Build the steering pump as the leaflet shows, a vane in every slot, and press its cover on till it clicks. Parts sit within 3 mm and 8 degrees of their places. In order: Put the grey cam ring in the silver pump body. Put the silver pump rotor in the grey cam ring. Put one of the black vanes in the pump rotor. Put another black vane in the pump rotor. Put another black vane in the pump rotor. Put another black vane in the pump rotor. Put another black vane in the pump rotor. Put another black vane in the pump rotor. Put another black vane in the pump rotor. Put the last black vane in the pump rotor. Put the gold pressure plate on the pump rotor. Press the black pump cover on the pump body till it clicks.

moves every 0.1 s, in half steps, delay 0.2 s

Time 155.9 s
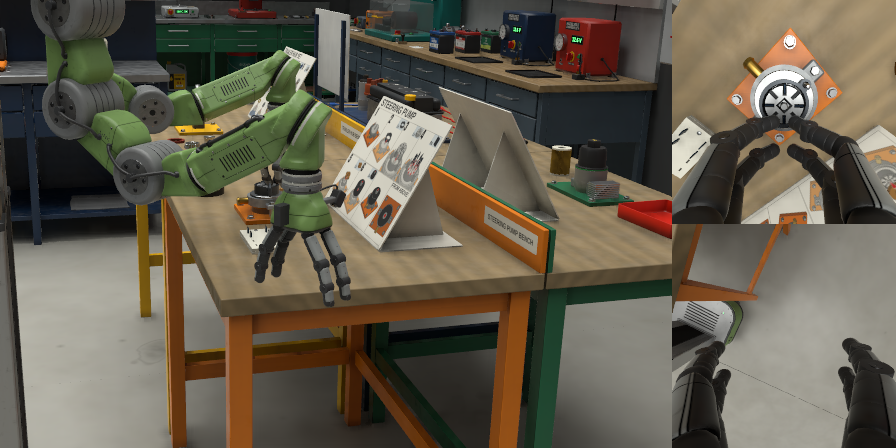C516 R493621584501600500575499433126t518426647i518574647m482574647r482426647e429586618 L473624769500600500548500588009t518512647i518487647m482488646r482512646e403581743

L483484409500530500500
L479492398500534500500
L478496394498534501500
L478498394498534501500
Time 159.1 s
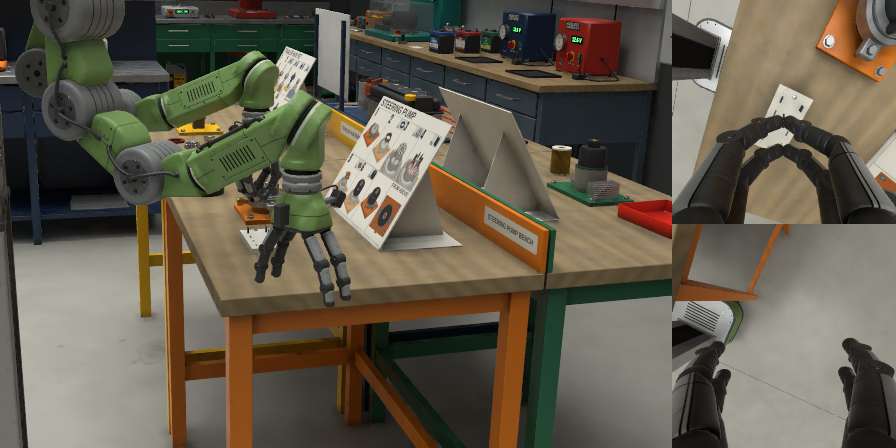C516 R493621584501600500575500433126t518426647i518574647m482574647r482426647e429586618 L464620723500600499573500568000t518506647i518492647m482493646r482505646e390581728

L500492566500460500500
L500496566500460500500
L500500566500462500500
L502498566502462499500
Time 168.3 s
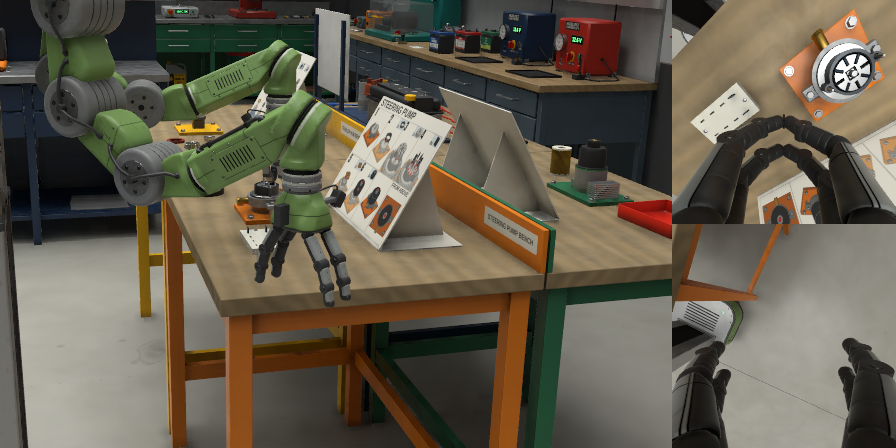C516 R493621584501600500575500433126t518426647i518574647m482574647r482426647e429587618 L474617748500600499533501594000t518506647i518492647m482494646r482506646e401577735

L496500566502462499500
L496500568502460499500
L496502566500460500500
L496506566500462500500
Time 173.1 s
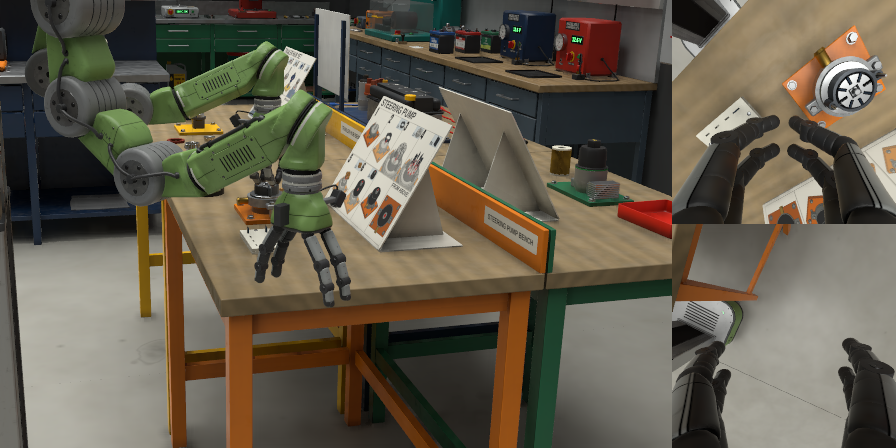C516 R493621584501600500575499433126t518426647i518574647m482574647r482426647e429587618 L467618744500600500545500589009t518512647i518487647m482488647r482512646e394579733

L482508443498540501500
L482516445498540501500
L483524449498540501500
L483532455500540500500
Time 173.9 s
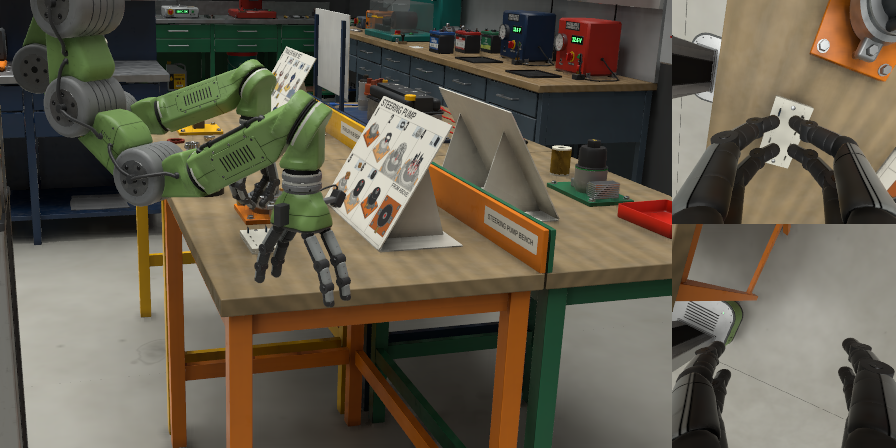C516 R493621584501600500575499433126t518426647i518574647m482574647r482426647e429587618 L461628723499600500587501550009t518512647i518487647m482488647r482512646e386583728

L492550492500530500500
L495544497500518500500
L496528501
L499510502499502498500
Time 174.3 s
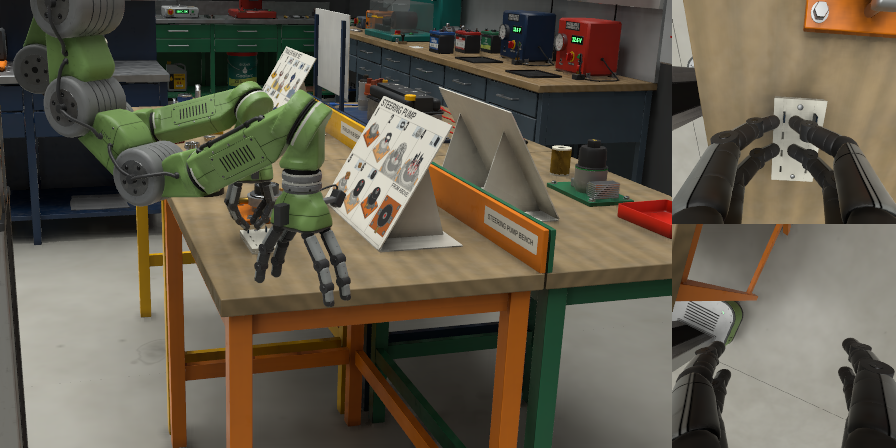C516 R493621584501600500575499433126t518426647i518574647m482574647r482426647e429587618 L460639721499600500595501530009t518512647i518487647m482488647r482512646e384587728

hold
L496498501
Lt500496500i500504500m500503500r500498501
Lt500494500i500506500m500506500r500496501
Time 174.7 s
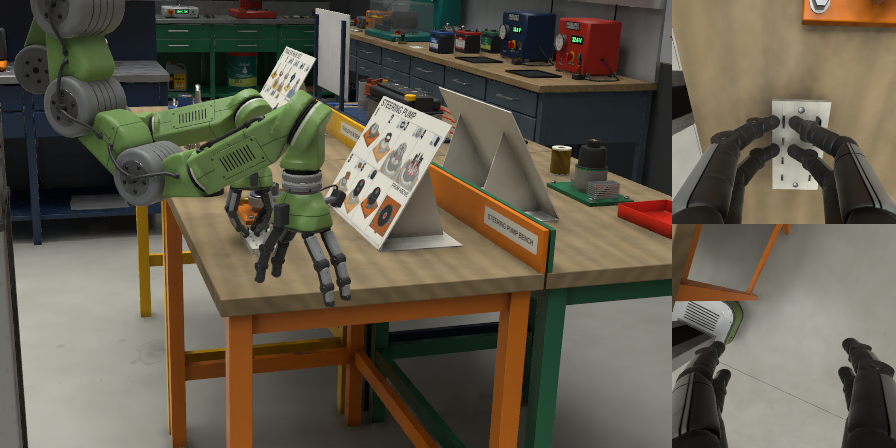C516 R493621584501600500575499433126t518426647i518574647m482574647r482426647e429587618 L460640721500600500596500529009t518512647i518487647m482488647r482512646e384587728

Lt500494499i500506499
Lt500495500i500506500m500506500r500494500
L498496501t500497499i500504499m500503499r500497499
L498478501t500494497i500509496m500507496r500493496
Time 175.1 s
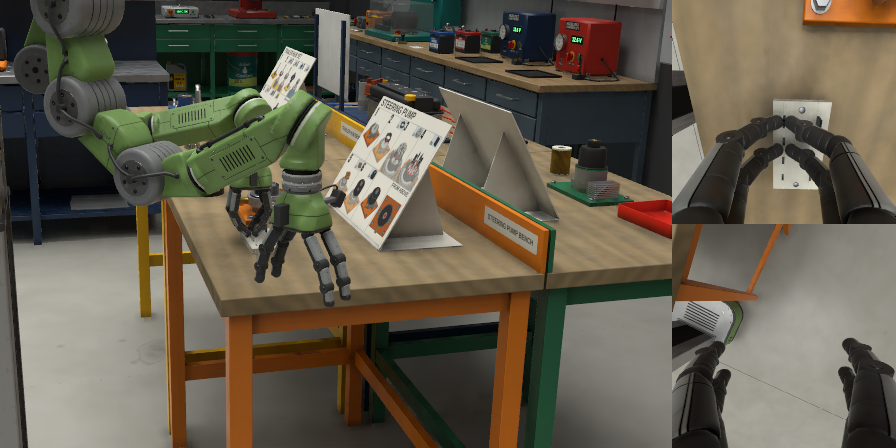C516 R493621584501600500575499433126t518426647i518574647m482574647r482426647e429587618 L460640721500600500596500529000t518507647i518491647m482493647r482509647e384587728

L497456503t500494496i500510494m500508495r500492495
L499430511t500492497i500511495m500509496r500491496
L499416519m500508497
L503414539
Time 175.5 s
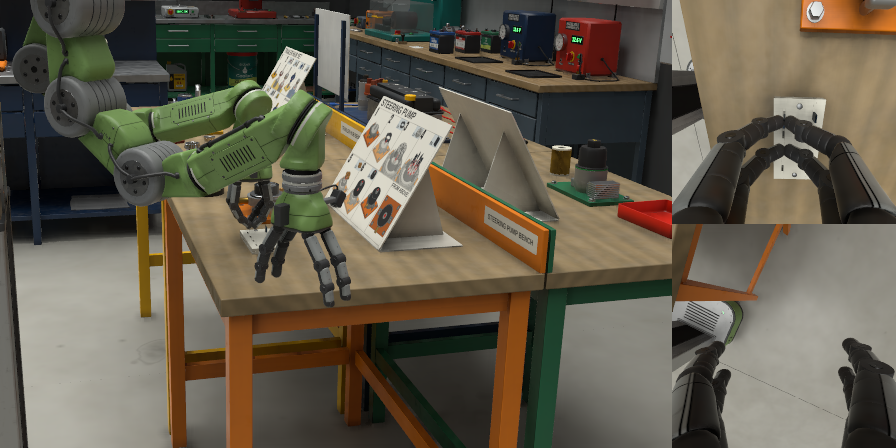C516 R493621584501600500575500433126t518426647i518574647m482574647r482426647e429587618 L460632722500600500596500529000t518507647i518493647m482495646r482507646e384584728

L505424561t500493497
L507448583
L509470597
L511488605500502500500
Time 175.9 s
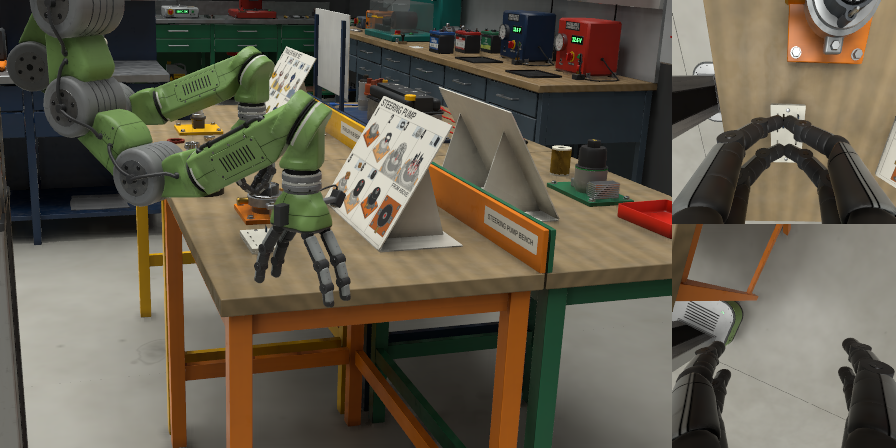C516 R493621584501600500575500433126t518426647i518574647m482574647r482426647e429586618 L461617733500600500596500529000t518506647i518492647m482495646r482507646e387576730

L512496607
L511500605
Re500502500 L509502606e528486532
L508510595e526492532
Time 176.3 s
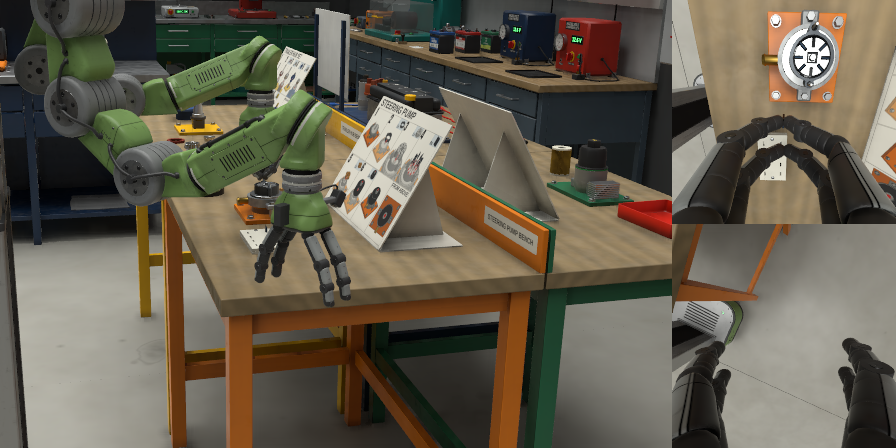C516 R493621584501600500575499433126t518426647i518574647m482574647r482426647e429587618 L464616755500600499596500528000t518506647i518492647m482495646r482507646e392573736

L508518585e523500531
L504526559e516510520
L501528533e508514512
L499520513e501512504
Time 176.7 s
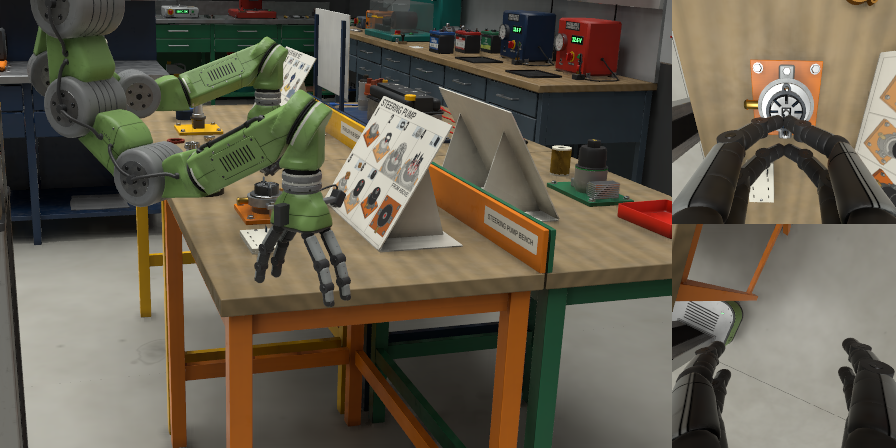C516 R493621584501600500575499433126t518426647i518574647m482574647r482426647e429587618 L466619772500600499596500528000t518506647i518492647m482495646r482507646e397573742

Le500504500
hold
L498500499
hold
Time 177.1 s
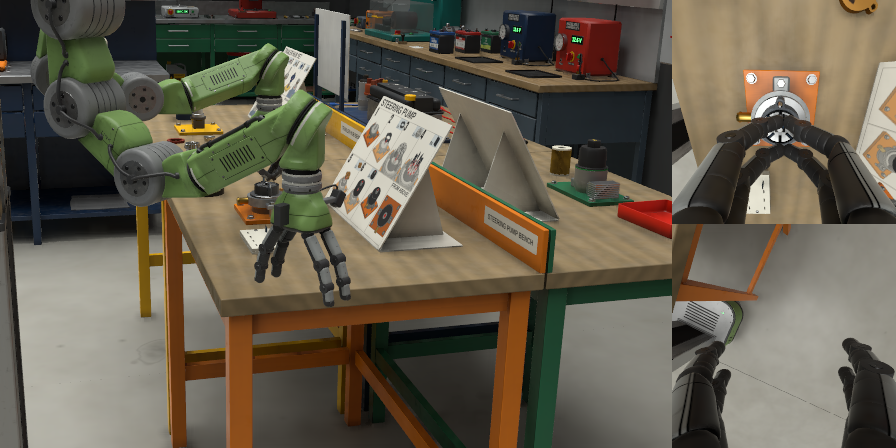C516 R493621584501600500575500433126t518426647i518574647m482574647r482426647e429587618 L466622773500600499596500528000t518506647i518492647m482495646r482507646e397574743

hold
L494502502
L490504503500498500500
L490506501
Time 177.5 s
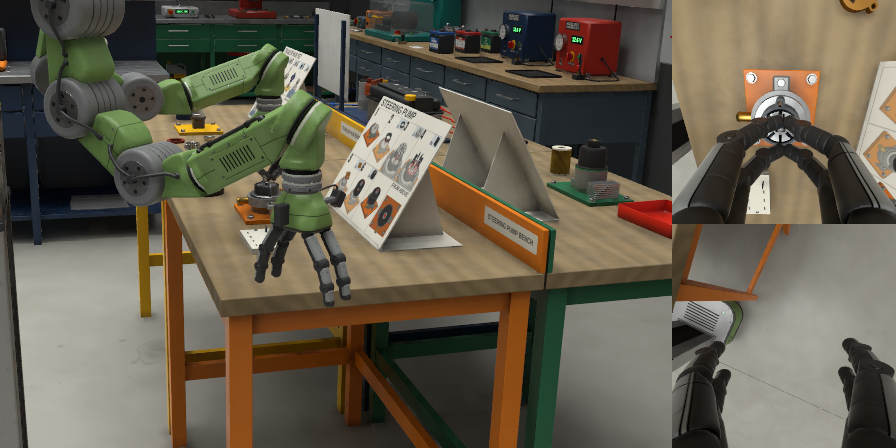C516 R493621584501600500575499433126t518426647i518574647m482574647r482426647e429587618 L466622773500600500596500528000t518506647i518492647m482495646r482507646e397574742

L494508500
L498510501
L500512500
L498508501
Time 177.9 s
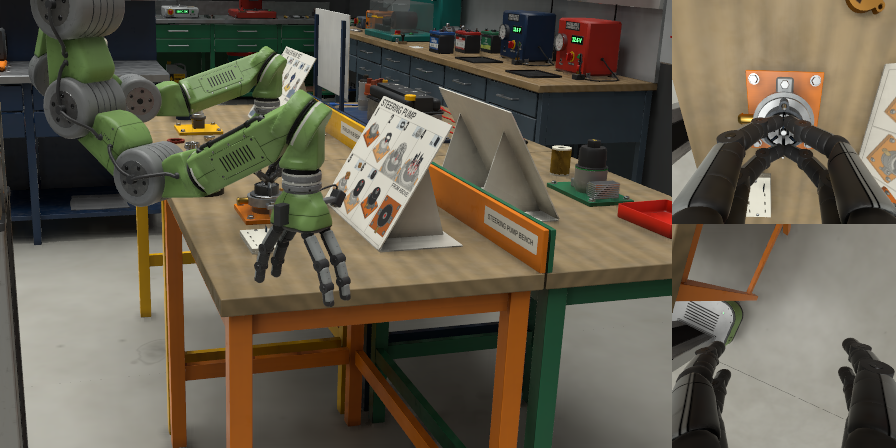C516 R493621584501600500575499433126t518426647i518574647m482574647r482426647e429587618 L465623773500600500596500529000t518506647i518492647m482495646r482507646e396575742

hold
hold
hold
Lt500495498i500508497m500506498r500494498
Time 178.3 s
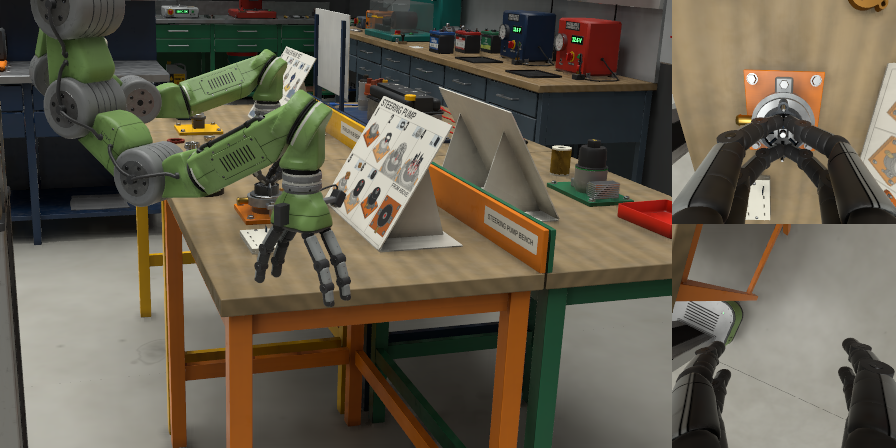C516 R493621584501600500575499433126t518426647i518574647m482574647r482426647e429587618 L465625773500600500596500529000t518506647i518492647m482495646r482507646e396576742

Lt500498499i500503499m500502499r500498499
Lt500501500i500499500m500499500r500501500
Lt500501500m500499500r500501500
Lt500502500i500498500m500498500r500502500
Lt500502500i500497500m500498500r500502500
Lt500506500i500495500m500495500r500504500
Lt500506500i500495500r500503500
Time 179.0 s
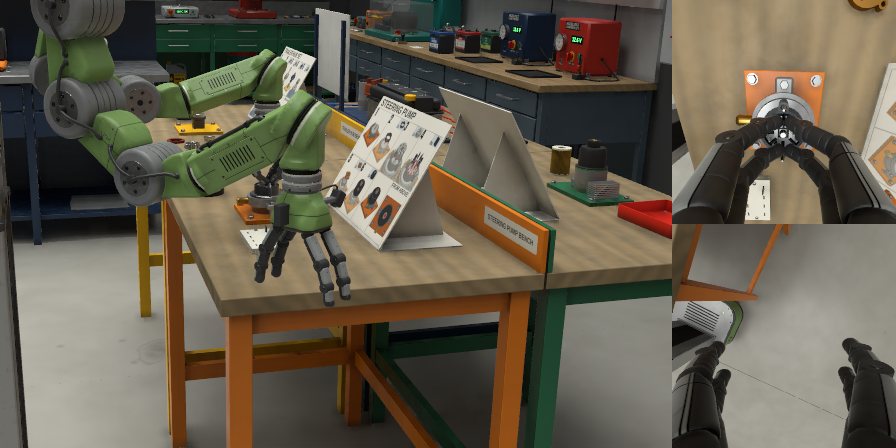C516 R493621584501600500575499433126t518426647i518574647m482574647r482426647e429587618 L465625773500600500596500529001t518508647i518491647m482493647r482508647e396576742

Lt500506500i500495500
Lt500503499m500498500r500501500
L498496499
L500480492t500499500i500499500
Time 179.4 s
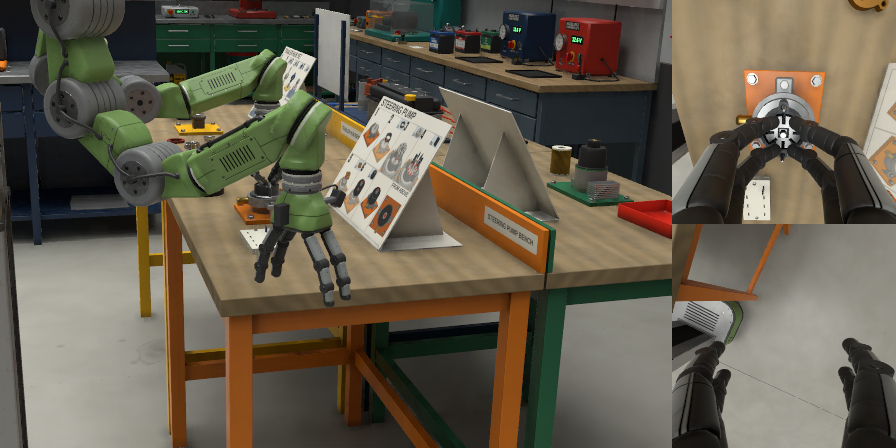C516 R493621584501600500575499433126t518426647i518574647m482574647r482426647e429587618 L465625773500600500596500529012t518514647i518486647m482488647r482512647e396576742

L500464477t500498500i500502500
L503466445
L505478413t500499500
L507490392
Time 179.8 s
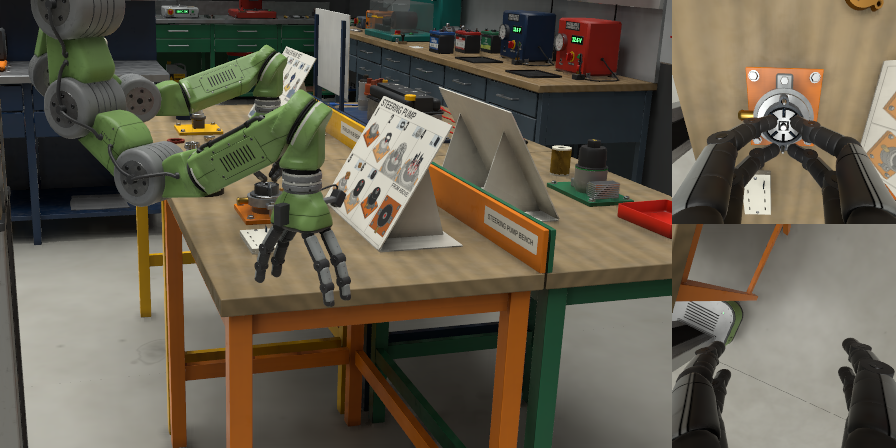C516 R493621584501600500575499433126t518426647i518574647m482574647r482426647e429587618 L466620770500600500596500529012t518513646i518485647m482488647r482512647e395574740

L507496386i500501500
L508502388
L508508390
L506528396
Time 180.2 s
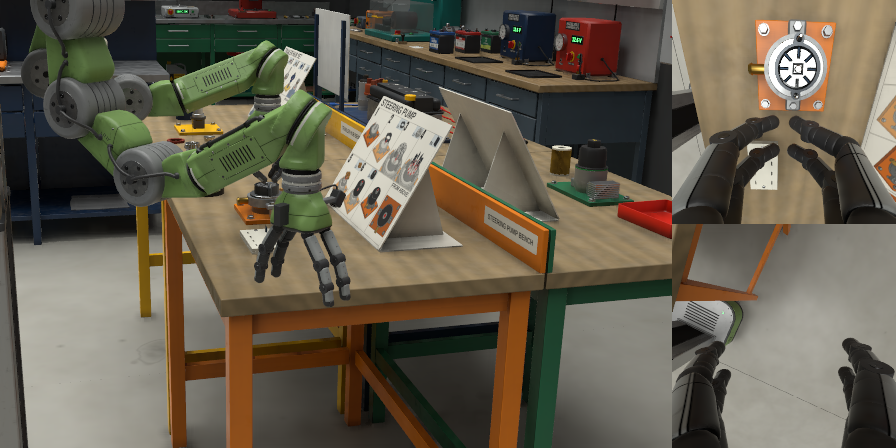C516 R493621584501600500575499433126t518426647i518574647m482574647r482426647e429587618 L468618748500600501596499529010t518513646i518487647m482488647r482512647e394575733

L505550409
L503572437
L502584464
L499576484
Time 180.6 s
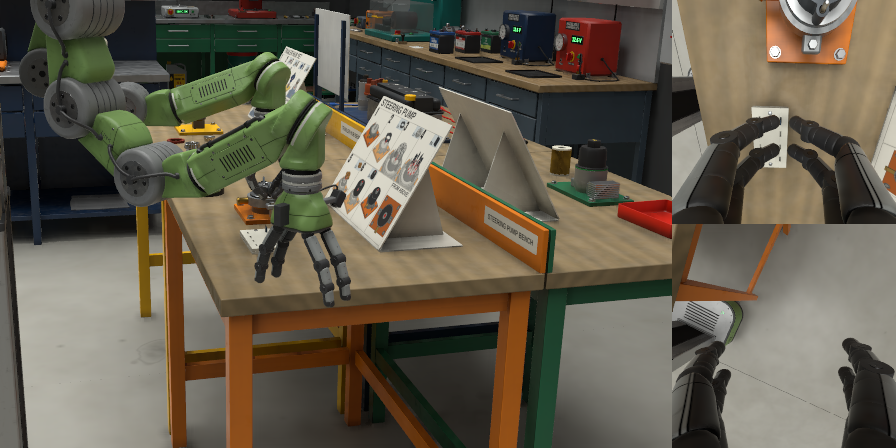C516 R493621584501600500575499433126t518426647i518574647m482574647r482426647e429587618 L469626727500600501596500529009t518513646i518487647m482488647r482512647e394581729

L497556497
L497530503
hold
hold
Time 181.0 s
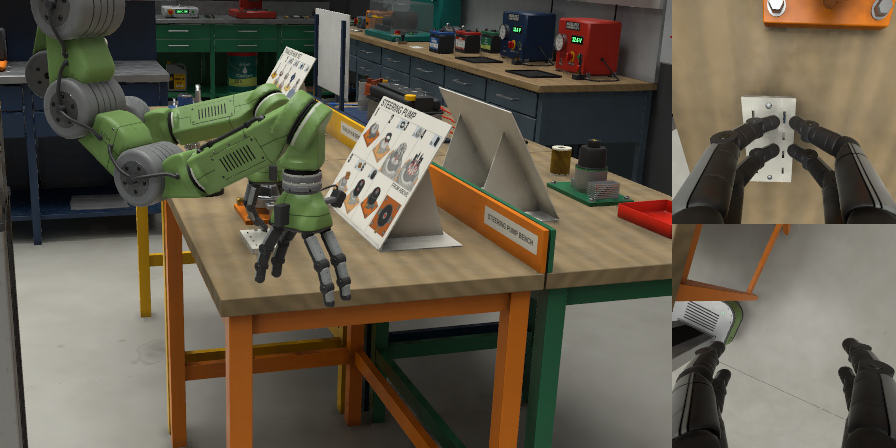C516 R493621584501600500575499433126t518426647i518574647m482574647r482426647e429587618 L469640724499600500596501529009t518513646i518487647m482488647r482512647e393586728

hold
Lt500496500i500505500m500505500r500495500
hold
Lt500495500i500505500m500505500r500495500
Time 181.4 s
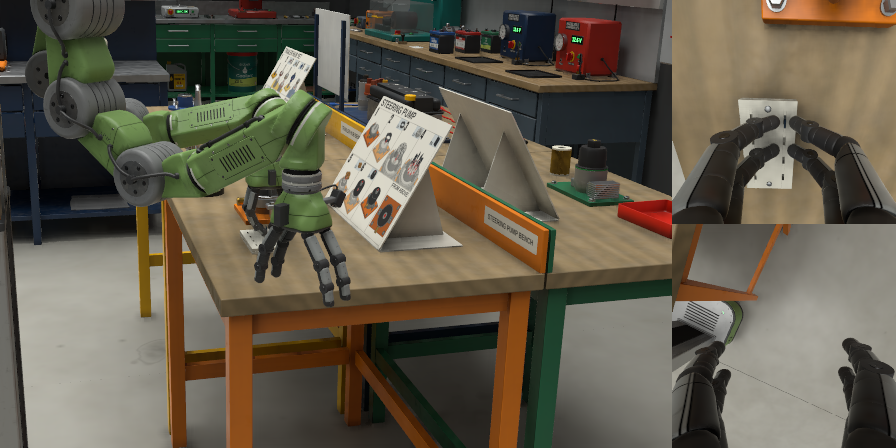C516 R493621584501600500575499433126t518426647i518574647m482574647r482426647e429587618 L469640724500600500596500529008t518512646i518488647m482488647r482511647e393586728

Lt500495500i500506500m500505500r500495500
L500486500m500504500
L502466501t500498499i500505498m500504498r500496498
L510442514t500495497i500510495m500508496r500492496
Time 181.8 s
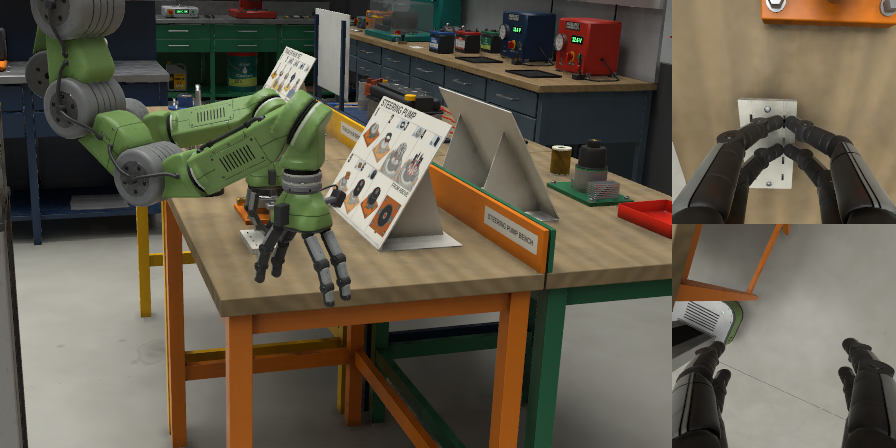C516 R493621584501600500575499433126t518426647i518574647m482574647r482426647e429587618 L469640724500600500596500529000t518508647i518492648m482493647r482507647e393586728

L516428533
L519430559t500493497i500510496m500509496r500491496
L515446583i500509496
L506464602500502500500r500491496
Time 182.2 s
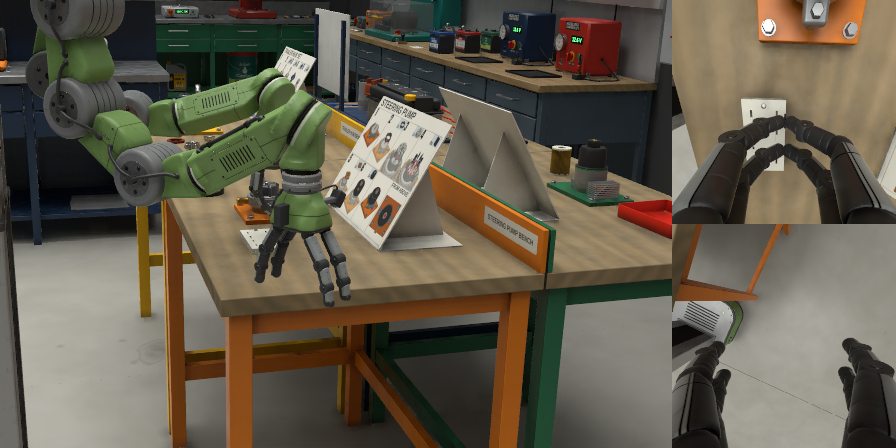C516 R493621584501600500575500433126t518426647i518574647m482574647r482426647e429587618 L473626730500600500596500529000t518508647i518494647m482494646r482506646e397580730

L496476609
L484484606
L478490598
L475498580
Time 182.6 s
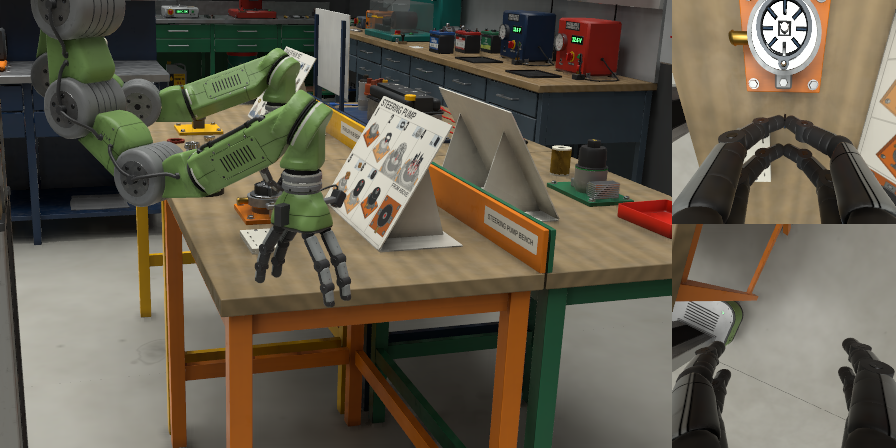C516 R493621584501600500575499433126t518426647i518574647m482574647r482426647e429587618 L473621751500600499596500528000t518507647i518493647m482494646r482506646e399576736

L478506556
L485508533500500500500e494498508
L492506515e497498503
Le500498500
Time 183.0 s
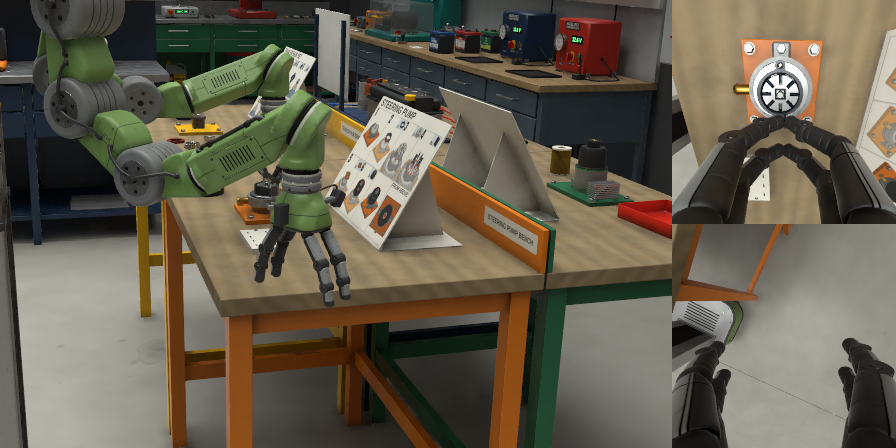C516 R493621584501600500575499433126t518426647i518574647m482574647r482426647e429587618 L469621764500600499596500528000t518507647i518493647m482494646r482506646e398575740

L498500501502500499500
hold
hold
L492500502
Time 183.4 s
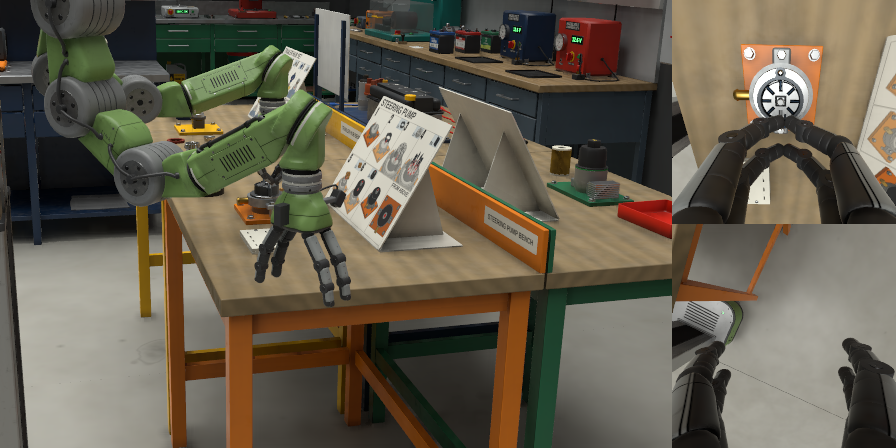C516 R493621584501600500575499433126t518426647i518574647m482574647r482426647e429587618 L469622764501600499596500528000t518507647i518493647m482494646r482506646e397575740

L488502501502498499500
L488504501
L494508500
L496510501
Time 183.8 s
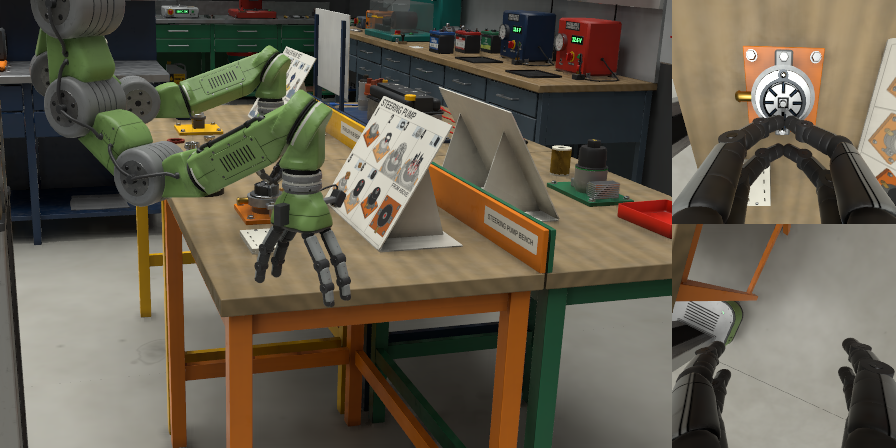C516 R493621584501600500575499433126t518426647i518574647m482574647r482426647e429587618 L468622765501600500596499529000t518507647i518493647m482494646r482506646e396576739

L498512501
hold
hold
hold
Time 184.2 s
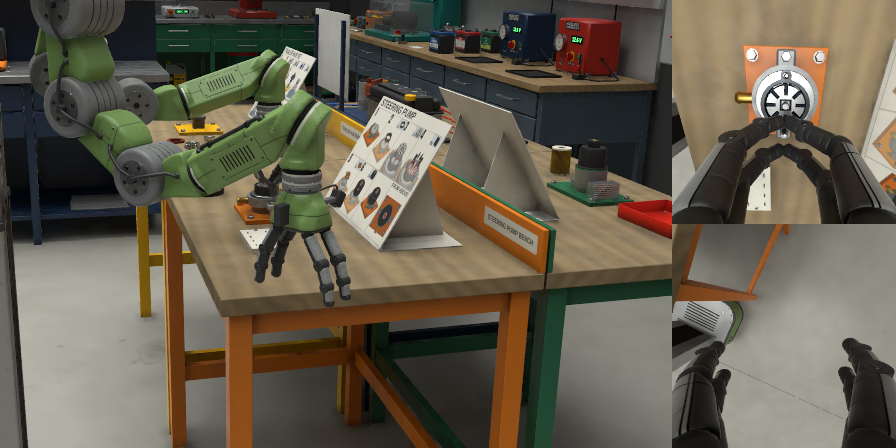C516 R493621584501600500575499433126t518426647i518574647m482574647r482426647e429587618 L468625765501600500596499529000t518507647i518493647m482494646r482506646e396577739

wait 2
Lt500495498i500507497m500507497r500493497
L499498502t500498499i500502499m500502499r500498499
Lt500501500i500499500m500499500r500501500
L499494502i500499500m500499500r500501500
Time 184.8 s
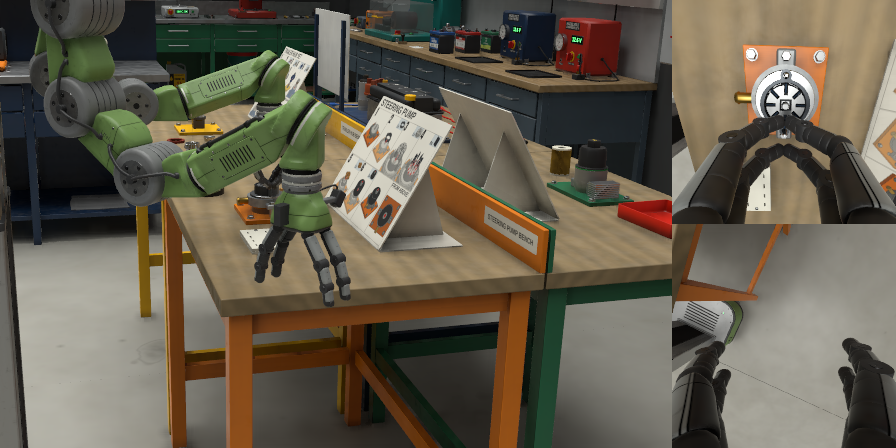C516 R493621584501600500575499433126t518426647i518574647m482574647r482426647e429587618 L467624765501600500596499529000t518507647i518493647m482494646r482506646e395577739

L498480509500498500500t500502500i500498500m500498500r500502500
L500468523500496500500t500503500i500498500m500498500r500502500
L505470553498490501500t500506500i500494500m500494500r500506500
L509482583498484501500t500510500i500489500m500489500r500511500
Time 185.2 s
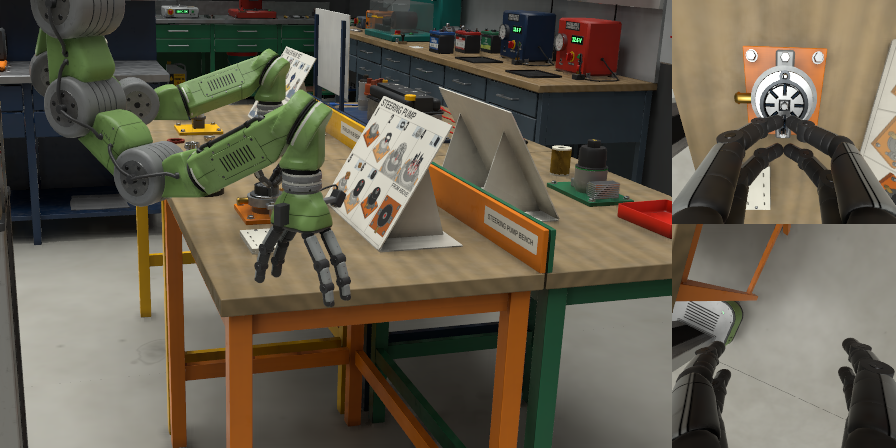C516 R493621584501600500575499433126t518426647i518574647m482574647r482426647e429587618 L468622766501600500595499530003t518510647i518491647m482492647r482508647e397575740

L514490602500482500500t500514500i500485499m500484500r500516500
L516496608500482500500t500517500i500483499m500482500r500518500
L515498610500480500500t500518500i500482500m500481500r500519500
L513500611502480499500i500486500m500486500r500515500
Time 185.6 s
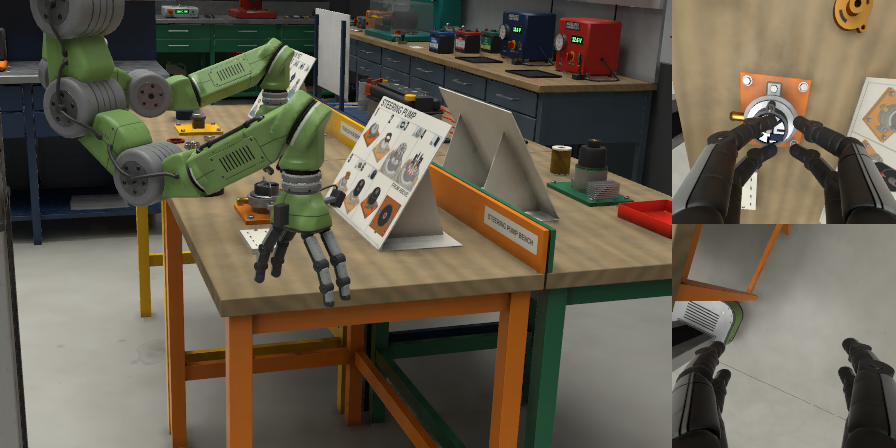C516 R493621584501600500575499433126t518426647i518574647m482574647r482426647e429587618 L471618782500600499592500540027t518522647i518479647m482480647r482520647e405571750

L515498610502480499500i500491500r500509500
L514500608501480498500
L514512606501480498500
L514528600501482498500
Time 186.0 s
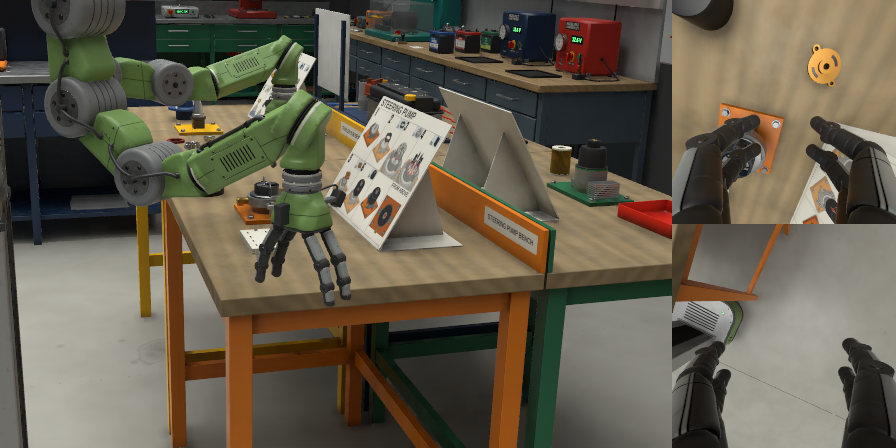C516 R493621584501600500575499433126t518426647i518574647m482574647r482426647e429587618 L474619805499600498585501552058t518537647i518464647m482464647r482537647e413566763

L511552582501482498500
L508570558503482497500
L502572530504486499500
L501558510503490497500
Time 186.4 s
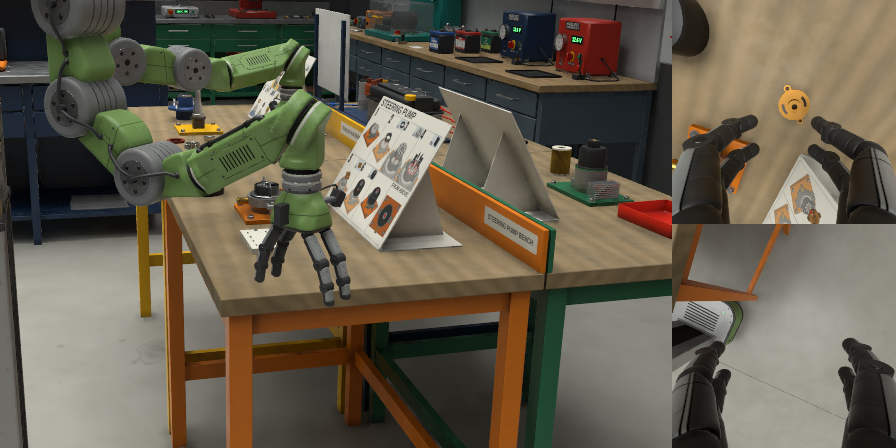C516 R493621584501600500575499433126t518426647i518574647m482574647r482426647e429587618 L477627824499600498578502563059t518538647i518463647m482463647r482537647e419561775

L500534500501494498500
hold
hold
hold
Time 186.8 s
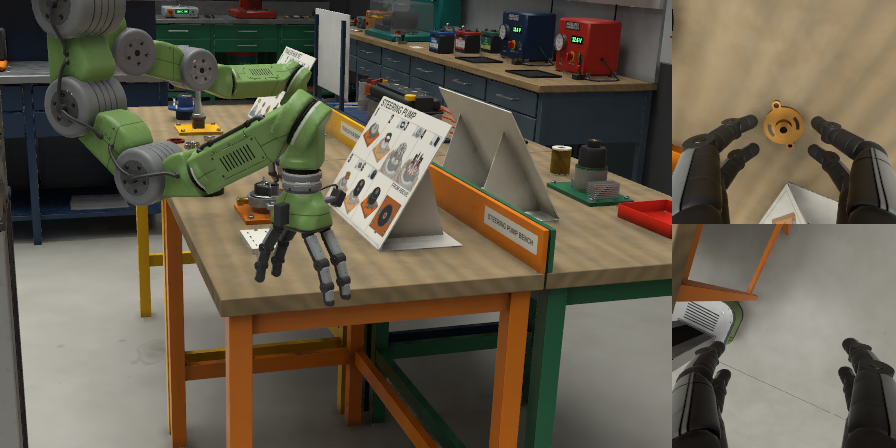C516 R493621584501600500575499433126t518426647i518574647m482574647r482426647e429587618 L478637827500600498573501568059t518538647i518463647m482463647r482537647e420562777

hold
hold
L497500497
hold
hold
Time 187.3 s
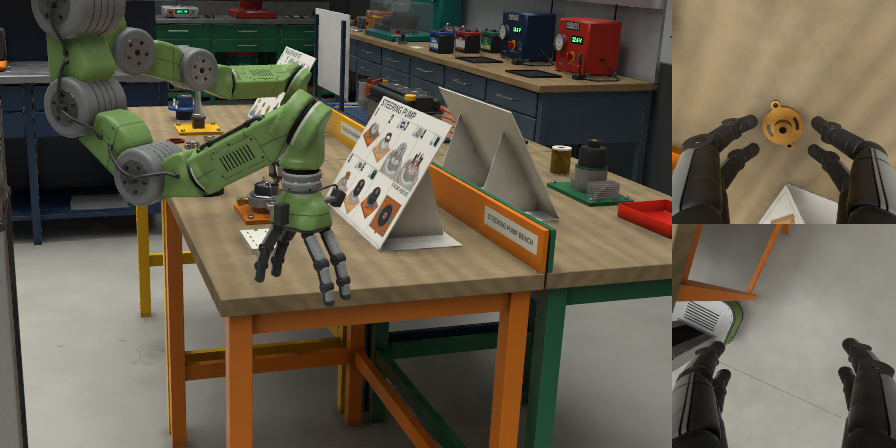C516 R493621584501600500575499433126t518426647i518574647m482574647r482426647e429587618 L478637827500600499573501568059t518538647i518463647m482463647r482537647e420562776

hold
L498510499502500499500
L497522497
L497530497
L498526499502498499500
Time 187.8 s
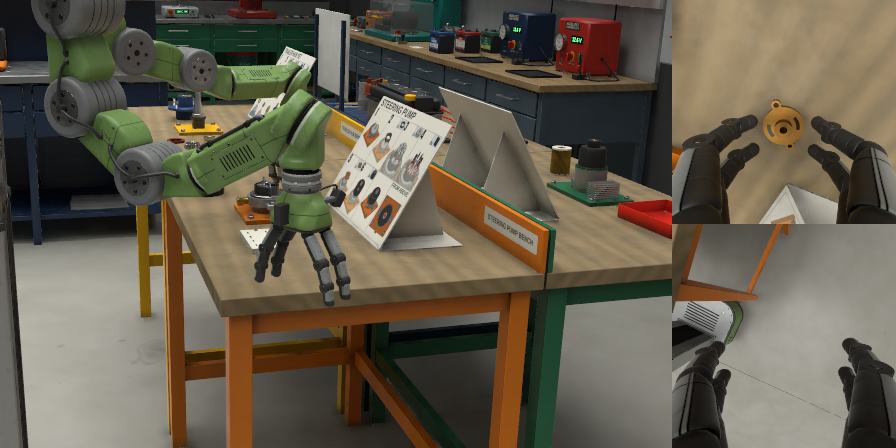C516 R493621584501600500575499433126t518426647i518574647m482574647r482426647e429587618 L478638826500600499573500568059t518538647i518463647m482463647r482537647e420563776

L498514499
L498504499
L498498499
hold
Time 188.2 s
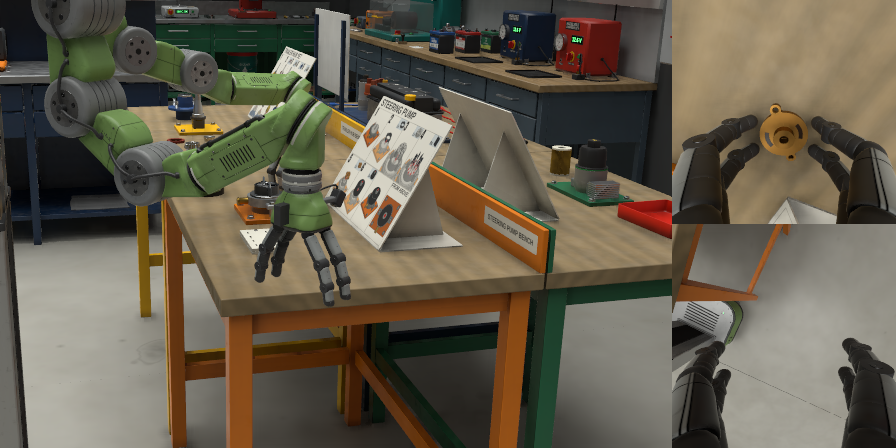C516 R493621584501600500575499433126t518426647i518574647m482574647r482426647e429587618 L478643826500600500573500569059t518538647i518463647m482463647r482537647e420564776

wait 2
Lt500494500i500506500m500506500r500494500
Lt500489500i500511500m500511500r500489500
L498498499t500488500i500512500m500512500r500488500
Lt500495500i500504500m500504500r500496500
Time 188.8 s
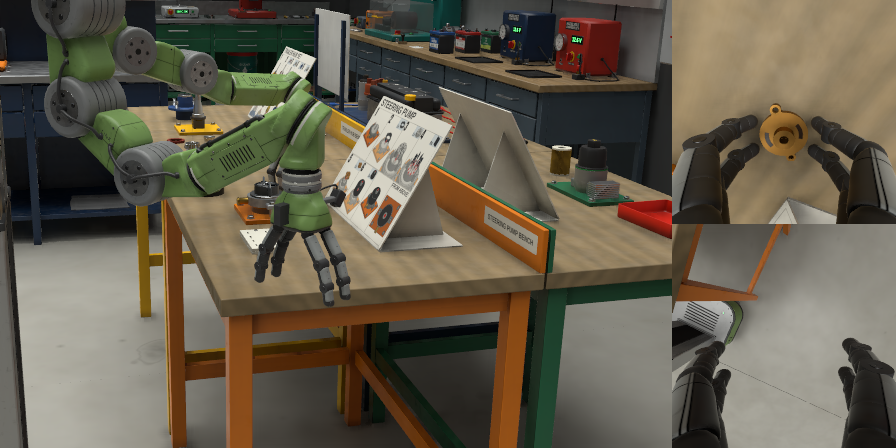C516 R493621584501600500575499433126t518426647i518574647m482574647r482426647e429587618 L478643826500600500573500569057t518536647i518463647m482464647r482537647e420564776

Lt500492497i500512496m500513496r500488496
Lt500490496i500515495m500516495r500486495
Lt500496498i500507498m500508498r500494498
Lt500497500i500508499m500508499r500492499
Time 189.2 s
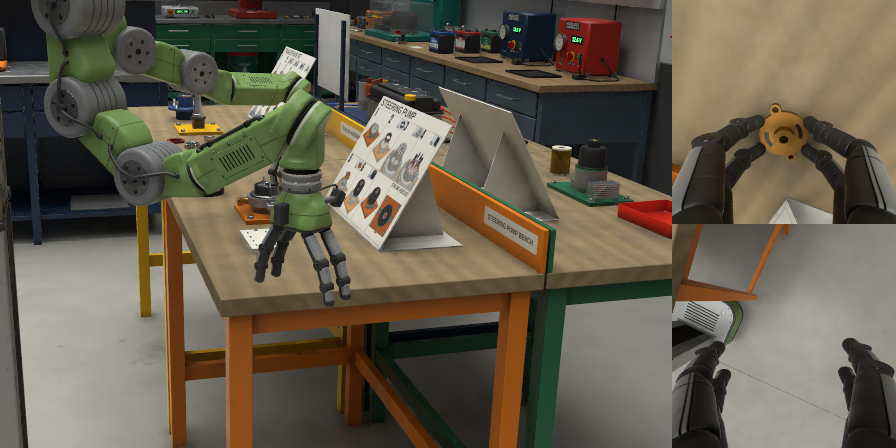C516 R493621584501600500575499433126t518426647i518574647m482574647r482426647e429587618 L478643826501600500573499569037t518526646i518473646m482473646r482526646e420564776

Lt500496499i500509498m500509498r500490498
Lt500495500i500511498m500510498r500489498
Lt500494499i500512497m500512497r500487497
Lt500496499i500510497m500510497r500490497
L498502499t500503500i500502499m500501499r500498499
Lt500511501i500492500m500491500r500508500
L498500499t500514501i500489501m500488501r500511501
Lt500514501i500487501m500486501r500512501
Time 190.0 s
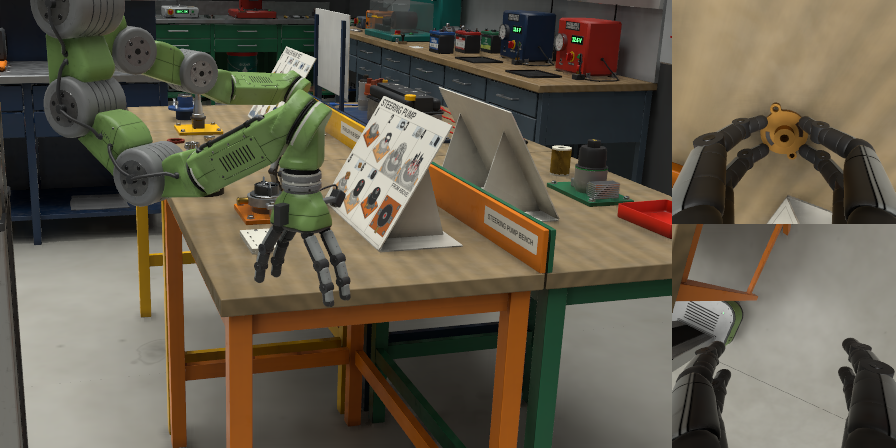C516 R493621584501600500575499433126t518426647i518574647m482574647r482426647e429587618 L478642826501600500573499568034t519524645i518474646m482475646r482526646e421564776

L498496499t500506500i500493500m500493500r500507500
L497486497500504500500t500501500i500498500m500498500r500502500
L499470490500508500500
L510460470500520500500
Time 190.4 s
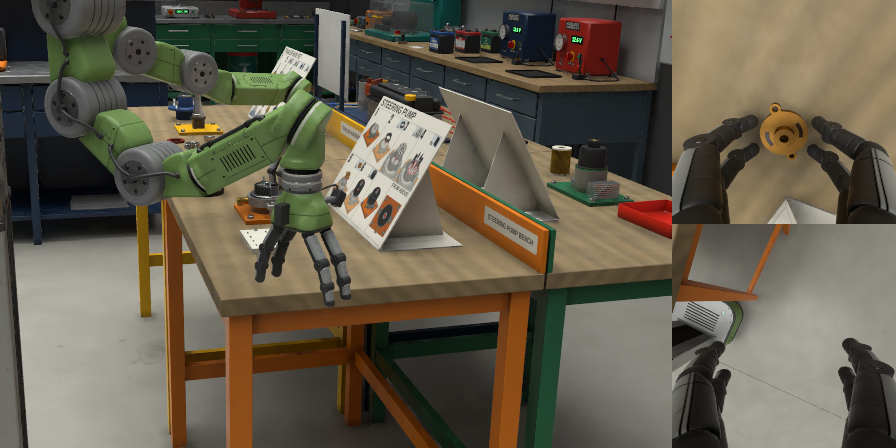C516 R493621584501600500575499433126t518426647i518574647m482574647r482426647e429587618 L478643826500600500573500568061t519539647i518462646m482462646r482538647e420564776

L523462442500536500500
L535468419500552500500
L540472408500558500500
L541474403500560500500
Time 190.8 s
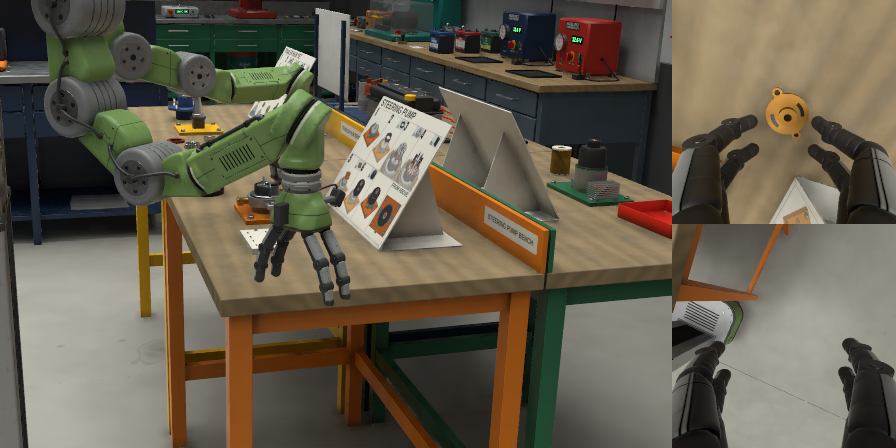C516 R493621584501600500575499433126t518426647i518574647m482574647r482426647e429587618 L481635818501600501584499553059t519538647i518463647m482463647r482537647e420566769

L541474401498560501500
L541474401498560501500
L541474403498558501500
L539478404498558501500
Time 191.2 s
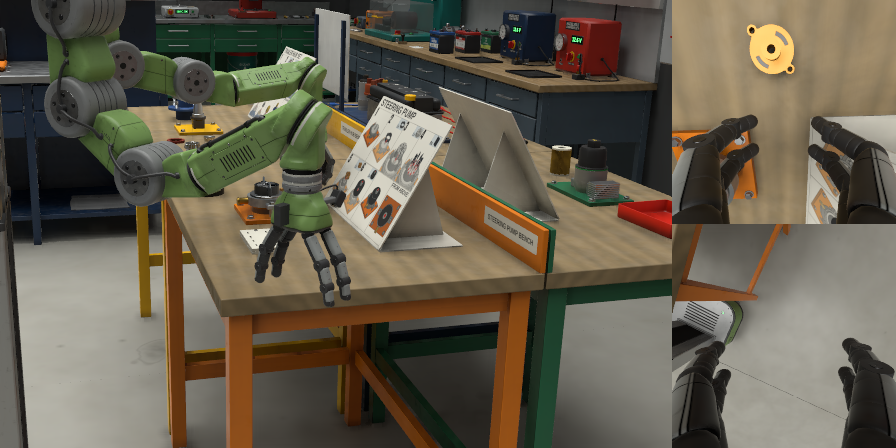C516 R493621584501600500575499433126t518426647i518574647m482574647r482426647e429587618 L490630798501600500599499513059t519538647i518463647m482463647r482537647e422567759

Re502502499 L541476403500558500500e524478460
L539476404500556500500
L539474402498556499500
L539476402498556499500
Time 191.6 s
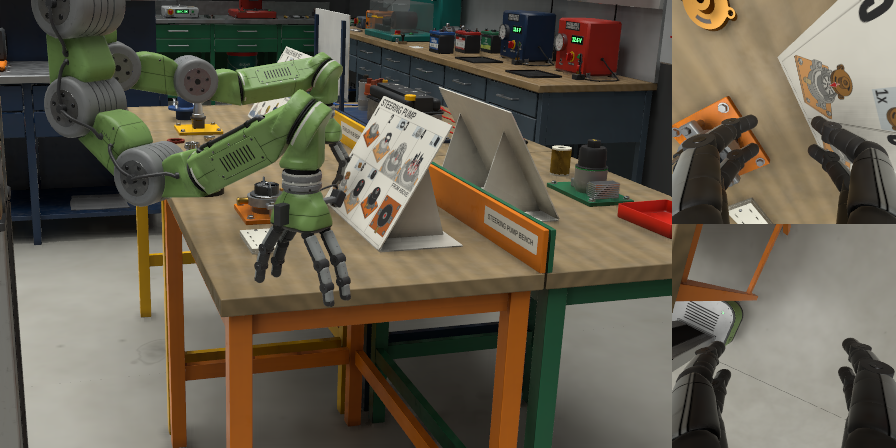C516 R493621584501600500575499433126t518426647i518574647m482574647r482426647e429587618 L498626781500600500597500477059t519538647i518463647m482463647r482537647e425564752

L539474402498556499500
L537474402500556500500
L535476403500556500500
L535476403500556500500
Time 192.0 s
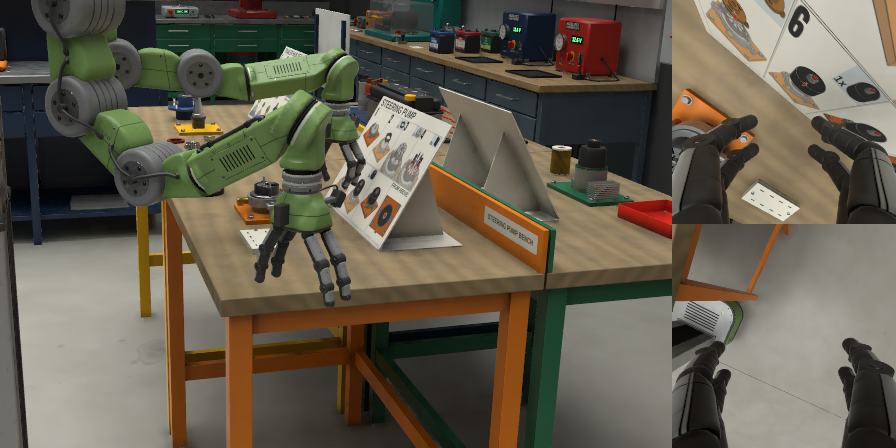C516 R493621584501600500575499433126t518426647i518574647m482574647r482426647e429587618 L507621757501600499577499436059t519538647i518463647m482463647r482537647e432559741

L533476403498554499500
L529478413498548499500
L523482427499542498500
L515486450499528498500e520490476
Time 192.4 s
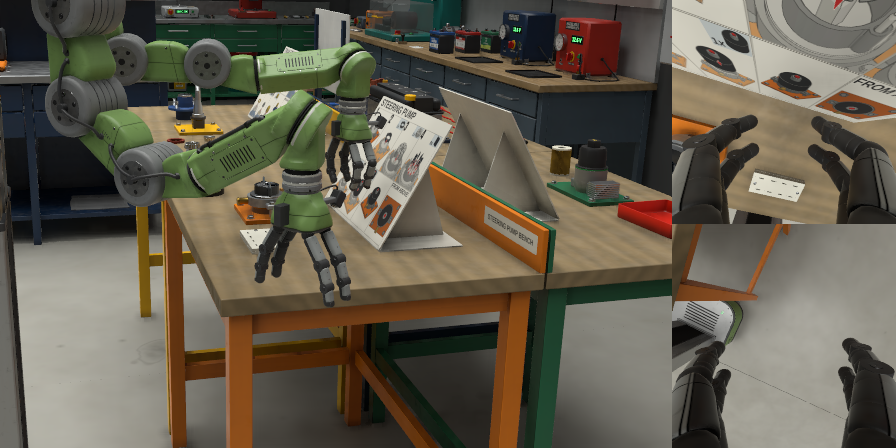C516 R493621584501600500575499433126t518426647i518574647m482574647r482426647e429587618 L515616737500600499546499411059t519538647i518463647m482463647r482537647e438552732

L506492477499514498500
hold
hold
hold
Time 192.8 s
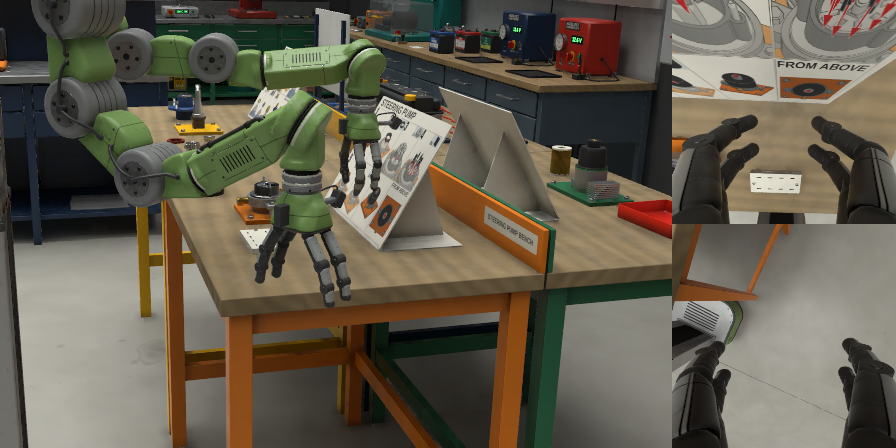C516 R493621584501600500575499433126t518426647i518574647m482574647r482426647e429587618 L518614728501600500530500405059t519538647i518463647m482463647r482537647e440551729

hold
hold
L494498502
hold
